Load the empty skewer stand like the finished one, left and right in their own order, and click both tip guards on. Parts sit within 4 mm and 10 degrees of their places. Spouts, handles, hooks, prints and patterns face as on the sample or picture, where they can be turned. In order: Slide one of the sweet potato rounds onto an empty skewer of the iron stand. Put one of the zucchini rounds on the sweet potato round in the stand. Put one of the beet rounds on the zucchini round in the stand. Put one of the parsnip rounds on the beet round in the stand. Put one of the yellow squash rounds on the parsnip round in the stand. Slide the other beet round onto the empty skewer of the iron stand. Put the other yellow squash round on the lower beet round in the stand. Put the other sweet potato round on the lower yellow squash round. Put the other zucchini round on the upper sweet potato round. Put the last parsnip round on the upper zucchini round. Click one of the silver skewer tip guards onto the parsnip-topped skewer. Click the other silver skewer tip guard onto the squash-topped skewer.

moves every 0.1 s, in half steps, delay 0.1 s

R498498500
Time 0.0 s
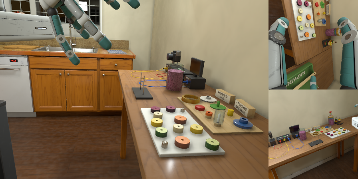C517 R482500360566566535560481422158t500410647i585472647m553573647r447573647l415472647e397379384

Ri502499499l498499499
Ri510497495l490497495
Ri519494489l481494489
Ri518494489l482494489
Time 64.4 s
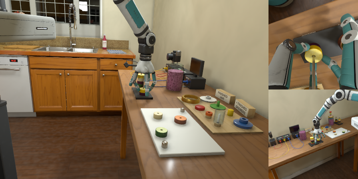C517 R515573494499600500589501545040t500473646i592470644m517524646r483523647l410471645e455443446

R498416498t500494500i503499499m503503500r497504500l497499499
R499402494t500492501i512496493m505506501r496506500l487496493
R511410467i511496493m504505501r496505500l484495490
R524434438500500500500t500496501i508497494m502502501l486495490
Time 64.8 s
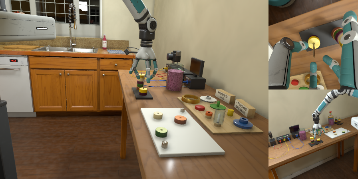C517 R516554493500600500589500545051t500467646i599468641m520528646r481527647l402468641e452431443

R534468415t500498500i510497492l490497492
R539496403i509498493l493498494
R541512399i508498493l495499495
R541514401l497499497
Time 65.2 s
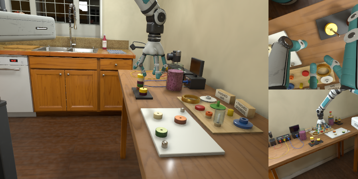C517 R524549473500600500589500545055t500464646i608465633m521529647r479529647l390464632e454423433

R539514401i504499496
R539516401
R537520401i503499498
R539522401
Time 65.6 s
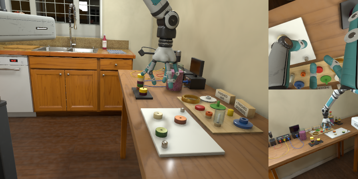C517 R533553452500600500589500545055t500464646i609465633m521529647r479529647l388464629e460424423

R539526403i503499497
R537532405
R536534409
R534534417
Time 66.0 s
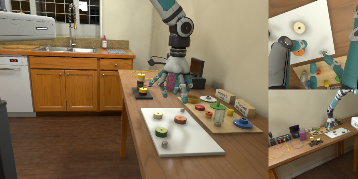C517 R542560430499600500589500545055t500464646i612464630m521529647r479529647l388463629e466430413

R524526436
R514516455m500501500
R506506476
hold
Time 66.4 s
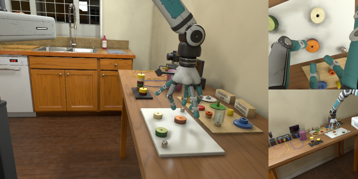C517 R548566418500600500589500545055t500464646i612464630m521529647r479529647l388463629e471436406

R498498500
hold
R498500498
R498514498
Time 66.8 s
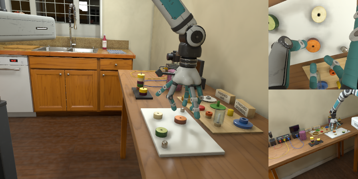C517 R548566418500600500589500545055t500464646i612464630m521529647r479529647l388463629e471437405

R496530500
R496540500
R498540498t500501500m499498500r501498500
R498532498t500505500m497495500r503496500
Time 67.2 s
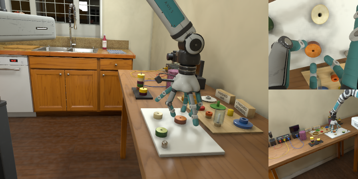C517 R548573418500600500589500545055t500464646i612464630m521529647r479529647l388463629e472441406

R498522498r503496500
R496510500t500505500m497495500r503496500
R496502500t500505500m496495500r503496500
Rt500504500m496495500r503496500
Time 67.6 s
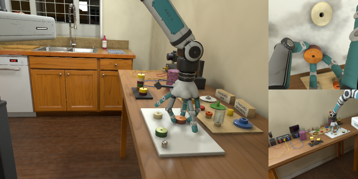C517 R548578418500600500589500545044t500470646i612464630m518524647r482524647l388463629e474446406

Rt500499500m498498500r502498500
R498494498t500513494i498500502m492490494r507490495l502501502
R498478498t500527484i494502505m485480486r514480487l506502505
R498456500t500536476m480474479r519474480
